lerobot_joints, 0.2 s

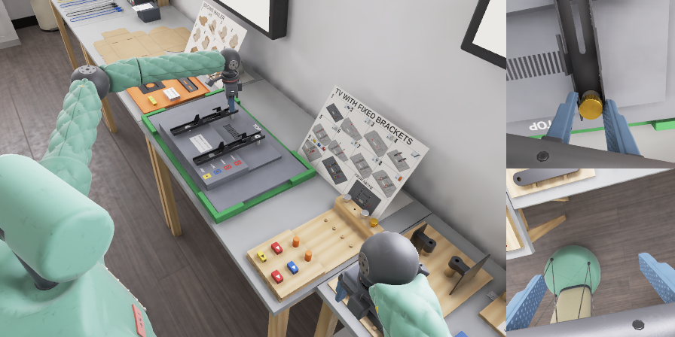R joints 103 68 -79 134 -70 103 -112, 519 -293 290, 0 0 -100, 0 -100 0, 110. L joints 102 68 -108 76 96 -84 165, 805 709 91, -1 0 -100, 38 93 -1, 31. Torso joints 573. Camera 161 -462 1019, 39 61 -69, 84 -54 0
{"right_j1.pos": 103.4, "right_j2.pos": 68.0, "right_j3.pos": -79.2, "right_j4.pos": 133.5, "right_j5.pos": -70.3, "right_j6.pos": 103.0, "right_j7.pos": -111.8, "right_grip.pos": 100, "left_j1.pos": 102.1, "left_j2.pos": 68.3, "left_j3.pos": -108.2, "left_j4.pos": 76.4, "left_j5.pos": 96.1, "left_j6.pos": -84.2, "left_j7.pos": 164.8, "left_grip.pos": 28, "t1.pos": 573.2}

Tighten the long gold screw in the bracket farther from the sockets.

{"right_j1.pos": 103.4, "right_j2.pos": 68.0, "right_j3.pos": -79.2, "right_j4.pos": 133.5, "right_j5.pos": -70.3, "right_j6.pos": 103.0, "right_j7.pos": -111.8, "right_grip.pos": 100, "left_j1.pos": 102.1, "left_j2.pos": 68.4, "left_j3.pos": -108.3, "left_j4.pos": 76.6, "left_j5.pos": 95.8, "left_j6.pos": -83.9, "left_j7.pos": 165.0, "left_grip.pos": 13, "t1.pos": 573.2}
